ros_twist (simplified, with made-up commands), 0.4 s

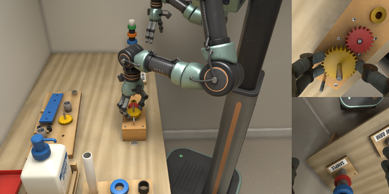R 395 -212 188, 0 0 -100, 0 100 0, 126, tips 0 -75 146, 12 74 147, -12 74 147. L 243 295 98, -2 0 -100, -42 -91 1, 45, tips 0 31 145, 12 -30 146, -12 -31 146. Base. Camera -159 991 751, 36 -72 -59, -89 -46 1

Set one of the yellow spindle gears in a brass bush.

right_twist: {linear: {x: 0.000, y: 0.000, z: 0.000}, angular: {x: 0.00, y: 0.00, z: 0.00}}
right_gripper: {position: 0.126}
right_thumb: {thumb_x: 0.000, thumb_y: 0.000, thumb_z: 0.000}
right_index: {index_x: 0.000, index_y: 0.000, index_z: 0.000}
right_middle: {middle_x: 0.000, middle_y: 0.000, middle_z: 0.000}
left_twist: {linear: {x: -0.001, y: -0.001, z: -0.018}, angular: {x: 0.00, y: 0.00, z: 0.00}}
left_gripper: {position: 0.030}
left_thumb: {thumb_x: 0.000, thumb_y: 0.000, thumb_z: 0.000}
left_index: {index_x: 0.000, index_y: 0.000, index_z: 0.000}
left_middle: {middle_x: 0.000, middle_y: 0.000, middle_z: 0.000}
cmd_vel: {linear: {x: 0.000, y: 0.000}, angular: {z: 0.000}}
